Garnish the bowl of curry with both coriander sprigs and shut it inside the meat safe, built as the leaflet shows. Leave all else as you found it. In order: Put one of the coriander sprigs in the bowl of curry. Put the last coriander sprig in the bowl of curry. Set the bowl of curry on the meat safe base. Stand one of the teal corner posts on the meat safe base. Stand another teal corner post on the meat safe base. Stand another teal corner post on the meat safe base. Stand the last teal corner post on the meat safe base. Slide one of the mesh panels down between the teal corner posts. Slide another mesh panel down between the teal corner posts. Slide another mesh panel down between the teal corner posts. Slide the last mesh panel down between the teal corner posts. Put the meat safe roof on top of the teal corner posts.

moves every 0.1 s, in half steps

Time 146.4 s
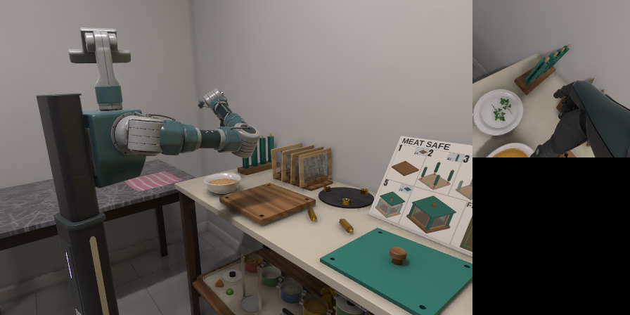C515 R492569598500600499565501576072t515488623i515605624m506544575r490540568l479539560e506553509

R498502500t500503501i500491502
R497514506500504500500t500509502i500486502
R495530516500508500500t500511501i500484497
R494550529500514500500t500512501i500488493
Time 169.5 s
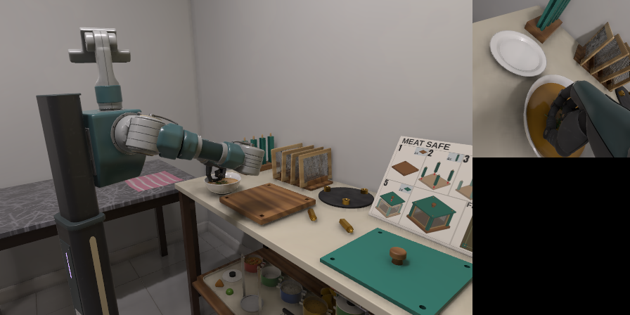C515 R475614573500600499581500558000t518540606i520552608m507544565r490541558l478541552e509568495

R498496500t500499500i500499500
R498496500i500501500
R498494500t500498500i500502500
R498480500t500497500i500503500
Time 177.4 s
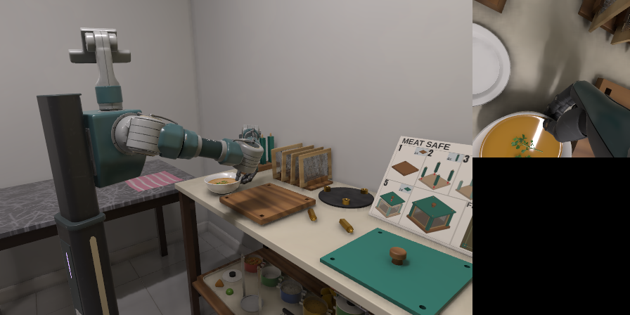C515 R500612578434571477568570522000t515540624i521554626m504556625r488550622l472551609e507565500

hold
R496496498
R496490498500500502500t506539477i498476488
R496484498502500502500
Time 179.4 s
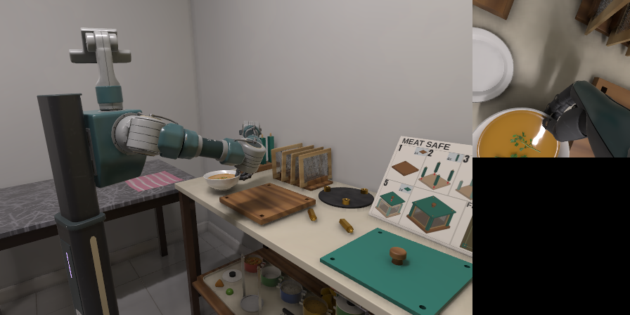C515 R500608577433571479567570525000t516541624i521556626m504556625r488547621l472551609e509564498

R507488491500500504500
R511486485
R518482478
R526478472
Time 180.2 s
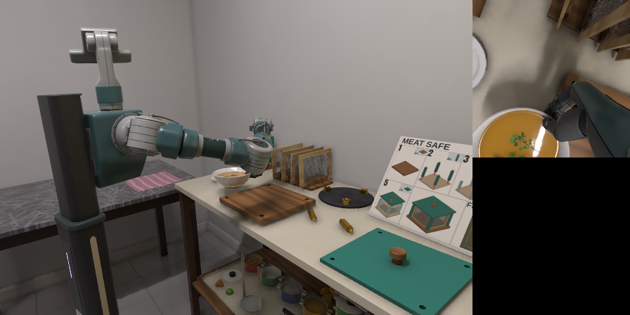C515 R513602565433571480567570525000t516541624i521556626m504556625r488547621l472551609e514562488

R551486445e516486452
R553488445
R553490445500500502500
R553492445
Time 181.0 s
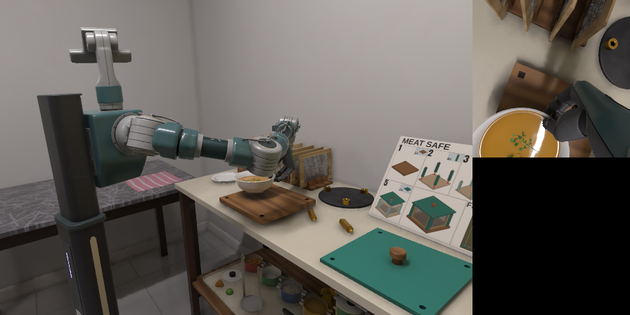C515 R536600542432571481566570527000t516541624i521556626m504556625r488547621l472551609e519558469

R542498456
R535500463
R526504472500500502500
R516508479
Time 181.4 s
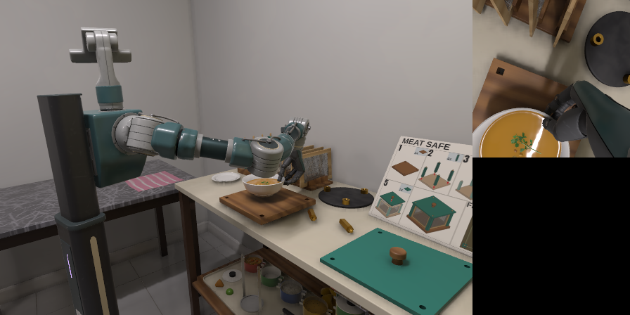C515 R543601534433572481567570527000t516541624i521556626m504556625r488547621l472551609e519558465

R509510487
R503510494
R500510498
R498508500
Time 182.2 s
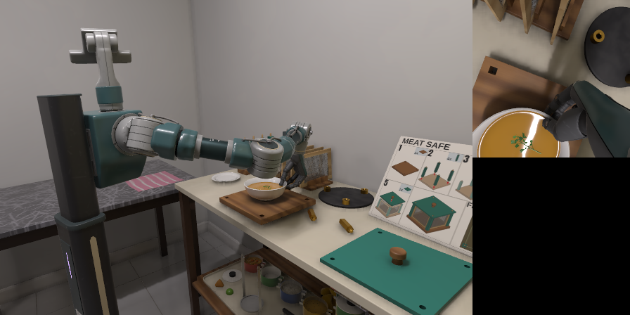C515 R544605533433572482567570527000t516541624i522556626m504556625r488547621l472551609e519558463

hold
R496500498500500500500t505537478
Rt503526487i498484493m501494497r499504500l499505501
Rt500501498i499502498m500506500r499515501l499512501
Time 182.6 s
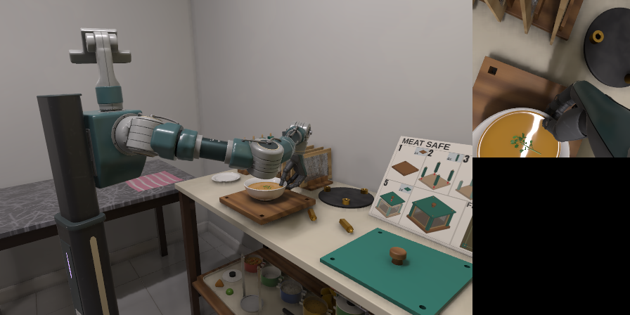C515 R544605533433572482567569527000t516541624i520556626m504556625r488549620l472554610e519558463

Rt499483501i500514500m500513500r498520502l500519500
R498500500t499480501i501515500m500514500r500520501l501514499
Rt499480501i501514500m500511500
Rt500492500i500505499m500505500l501505500
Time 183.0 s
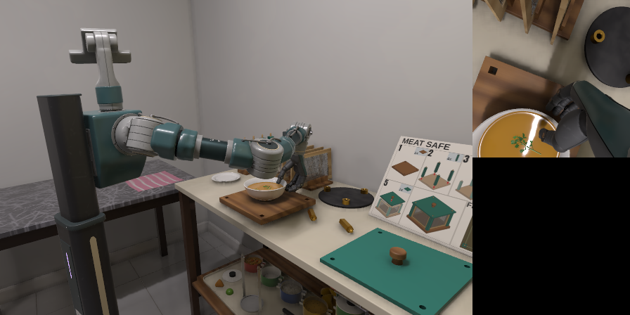C515 R544605533433572482567570527034t515521624i521571625m504571625r487571622l472570609e519558463

Rt500499500i500501500
R498496498l500503500
R502484500
R506468503t500501500
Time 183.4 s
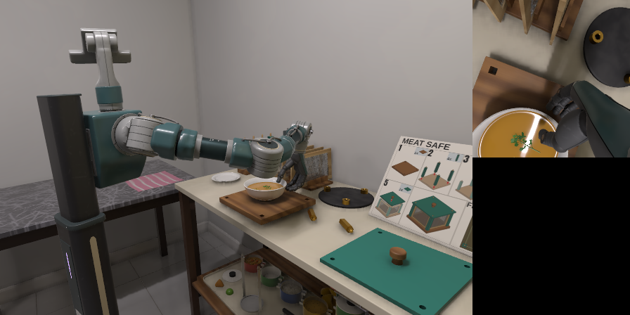C515 R545603533433571482566570527034t515522624i521571626m504571625r487571622l472573609e519558463

R510452505
R510440505
R508424503
R502408502
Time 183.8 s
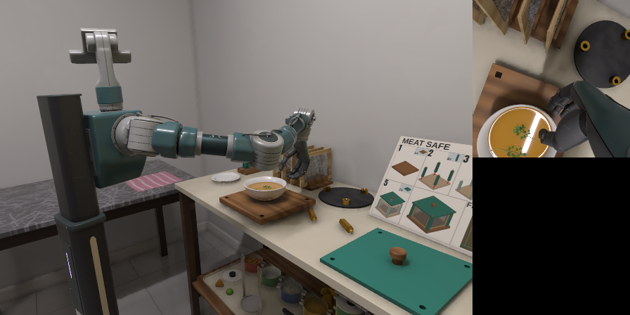C515 R548590534433572482567570527034t515523624i521571626m504571625r487571622l472573609e520553467

R498398500e505452516
R496394498e505438510
R496400498e505432512
R496412498
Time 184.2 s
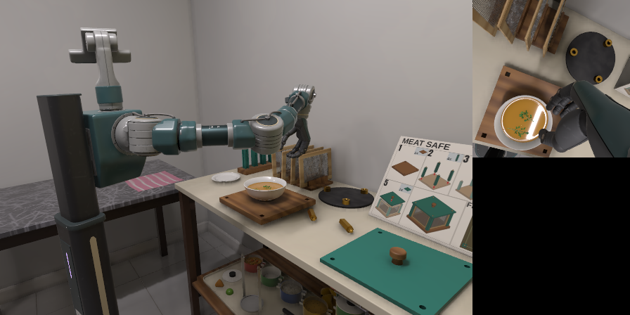C515 R547569534433572482567569527034t515523624i521571626m504571625r487571622l472573609e521541469

R496434500
R496456500
R498478500e498460496
hold
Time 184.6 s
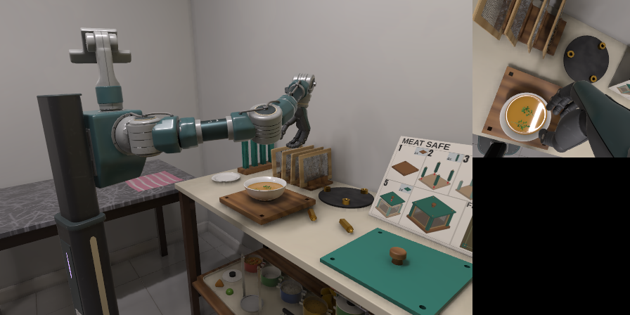C515 R548561535433572481567570527034t515523624i521571626m504571625r487571622l472573609e521534470

hold
hold
hold
hold
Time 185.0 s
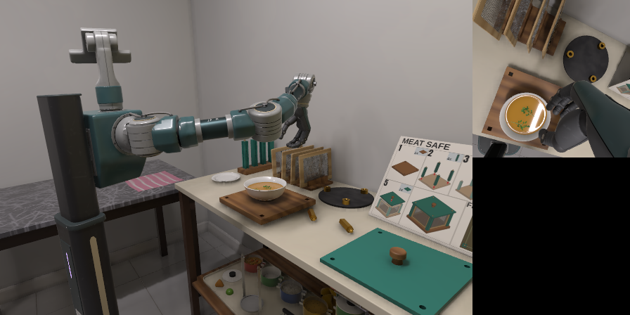C515 R548561534433571482567570527034t515523624i521571626m504571625r487571622l472573609e521532469

B501500502
B504503510
B508507522
B512511535
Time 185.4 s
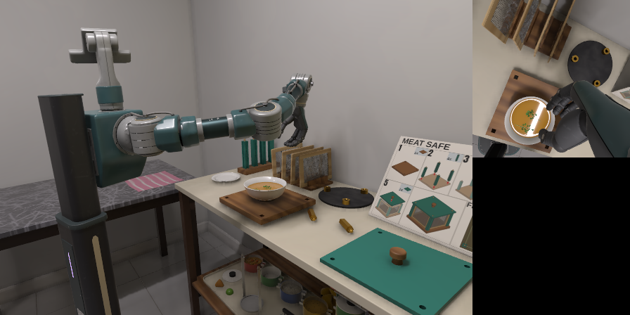C515 R545561543433572479565570530034t515523624i521571626m504571625r487571622l472573609e521532475

B516514547
B520517556
R496498498 B523520564
B525522571
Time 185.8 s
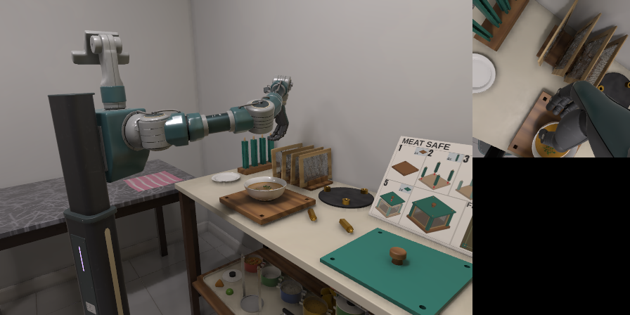C515 R531561579438571468559570540034t515523624i521571626m504571625r487571622l472573609e519532505

B526524576
B527525579
B527526580
B527526580
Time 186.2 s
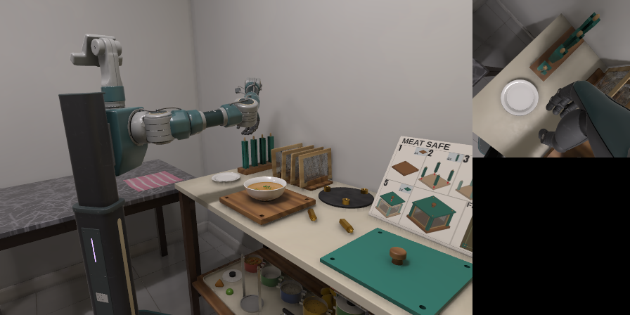C515 R503561624447571454548570553034t515523624i521571626m504571625r487571622l472573609e509532548

B526525578
B525523574
B523521568
B520518560
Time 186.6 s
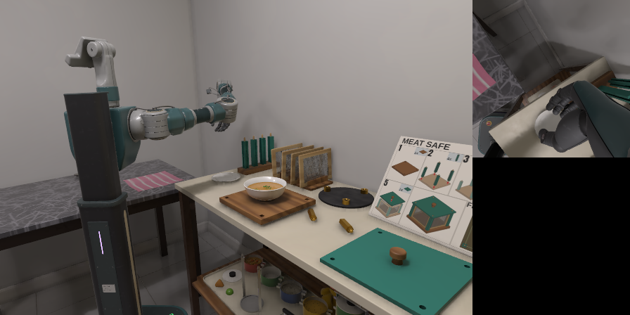C515 R468561657458571444536570562034t515523624i521571626m504571625r487571622l472573609e490532585

B517515551
B514512540
B510509529
B506505517
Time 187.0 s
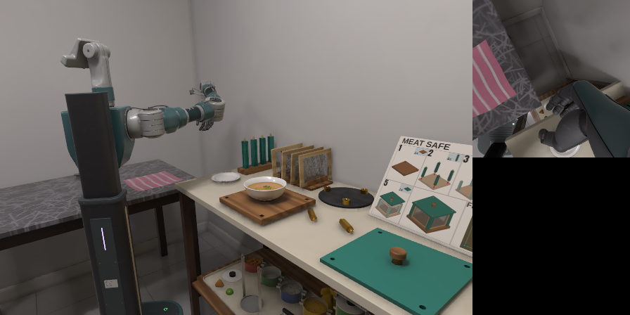C515 R448561671464571440529570565034t515523624i521571626m504571625r487571622l472573609e475532604

hold
hold
hold
hold
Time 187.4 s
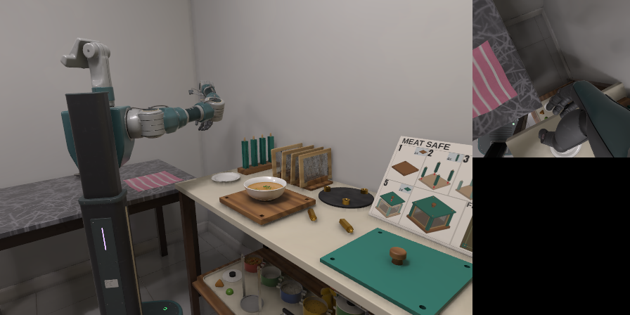C515 R448561671464572440529570566034t515523624i521571626m504571625r487571622l472573609e474532606

hold
hold
R500498496t500495501i500507501m500503501r500498499
Rt500483502i501519502m500513502r501483490l502491498
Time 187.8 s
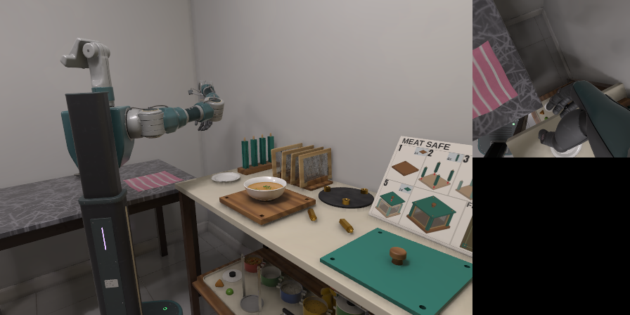C515 R447561671464571440529570566039t515520625i521575626m504573625r488570621l472573609e474532606

Rt500472500i502526501m501525502r502469470l506473486
Rt500471497i502524498m502529499r502473456l507466467
Ri502517496m502522498r502487457l504476455
Rr501497477
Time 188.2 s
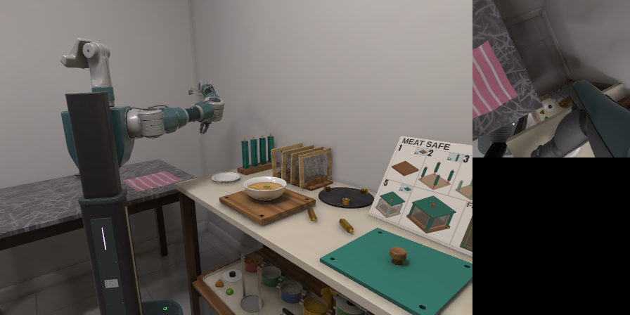C515 R448561671464571440529570566096t515490623i523600626m506604625r490540573l479537570e474532606

hold
Rr500500498l500501496
Rt500499500r500501496l500501498
Rr500500498
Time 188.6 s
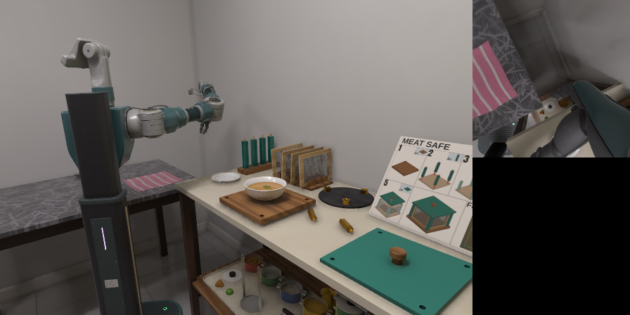C515 R448561671464571440529570566096t515488623i524602626m506606625r490540567l478539560e474532606

Rr500500498
hold
hold
R509498493504496500500t500510502i500499500m500496500
R523496490508490499500t500515502i500493500m500490500
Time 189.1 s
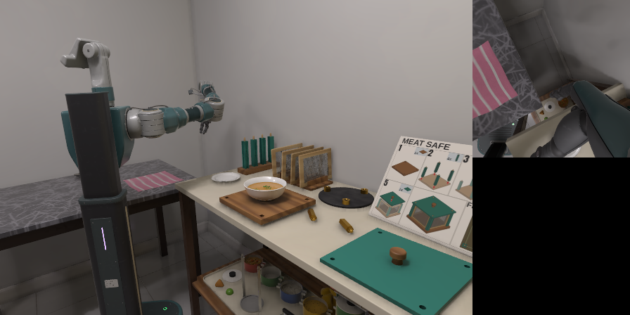C515 R448561671465572440528569567096t515489623i523601626m506605625r490540566l478539560e474532606

R541492484514484499500t500516501i500491499m500488500
R555490481518478500500t500512500m500488500
R566488476522474500500t500510500i500493499m500488500
R570490474522472500500t500512500i500489500m500488500
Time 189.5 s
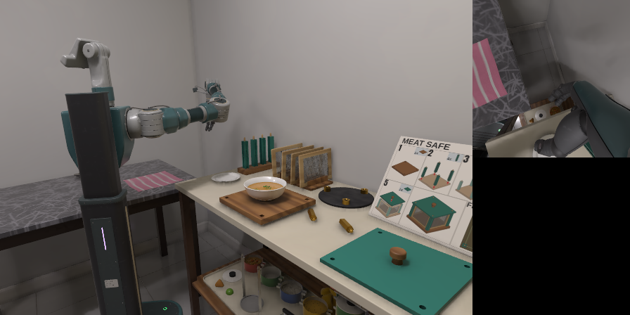C515 R460560668474579445518560578068t515507624i523591625m506590625r490540566l478539560e482533598

R572492474524470500500t500507500i500487500m500488500
R572494476524470500500t500504500i500488500m500489500
R572496476524472498500t500503500i500495500m500495500
R572498474524472500500i500497500m500496500
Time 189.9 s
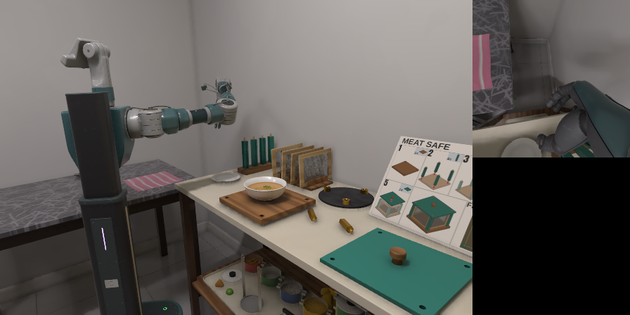C515 R476559663485588455500546589047t515514625i523577625m506577625r490540566l478539560e490535587

R574502473524472500500t500503500
R574502473524472500500i500498500
R572506474522470498500t501509499i500494500m500495499r500501498l501500498
R572506474522470498500t500502500i500499500m500499500r500501500l501500500
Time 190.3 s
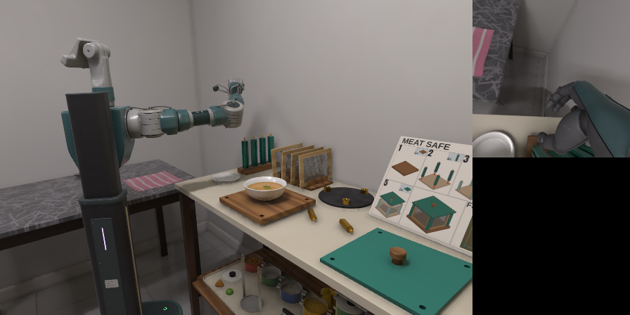C515 R492560659493594468480530593041t515518624i523574625m506574625r490540566l479539560e496537576

R574510473524472500500i500501500m500501500
R574512473524472500500t499497500r500500501l500500501
R574516473524470500500
R572516476524470500500t500499500
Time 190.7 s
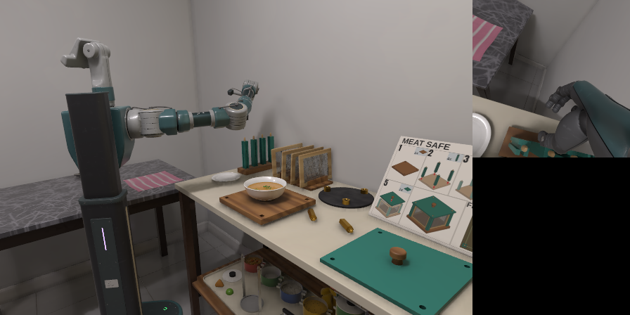C515 R508563654498599483460514591041t515519624i523575625m506575625r490540566l479539560e499538568

R568516476522474498500
R560516477518478498500
R541518482514484499500
R521520490508490499500
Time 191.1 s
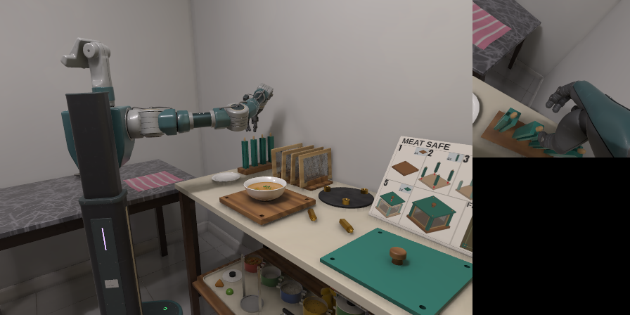C515 R521567651500600497446503584042t515518624i523575625m506575625r490540566l479539560e500538564

R508514495
R500504496
hold
hold
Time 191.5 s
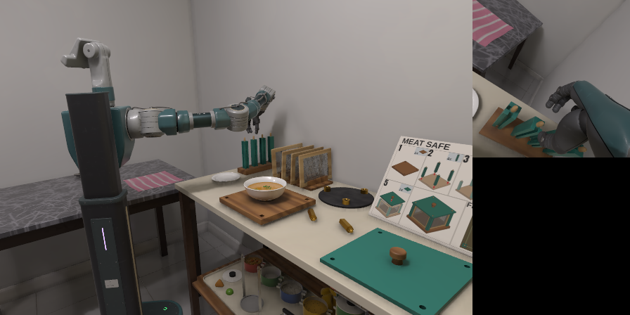C515 R522569650500600498444502583042t515518624i523575625m506575625r490540566l479539560e500539564

hold
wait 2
R496498496
hold
hold
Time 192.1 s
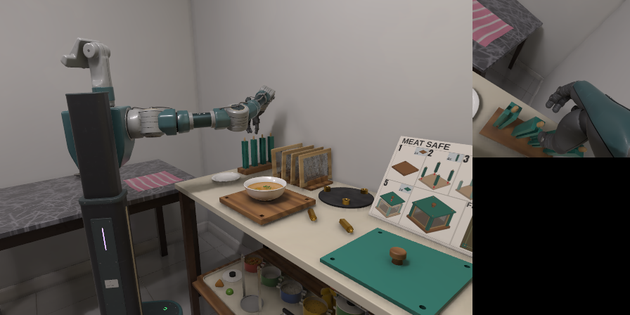C515 R522569650500600498445502583042t515518624i523575625m506575625r490540566l479539560e500539563

hold
R498514496
R500532496502500500500
R502550496
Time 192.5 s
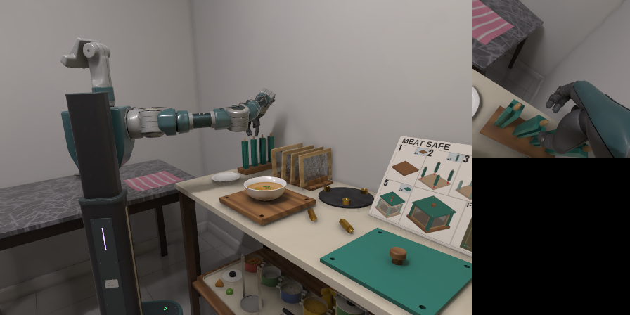C515 R523574650500600498445501583042t515518624i523575625m506575625r490540566l479539560e501539562

R500558496
R498552496
R498538496
R498518496
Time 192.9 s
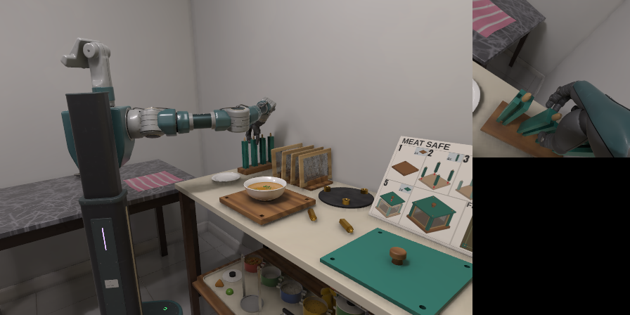C515 R523584650500600498445501583042t515518624i523575625m506575625r490540566l479539560e501540560

hold
R498498498
hold
Rt500503500i500497500m500498500
Rt500505500i500495500m500496500
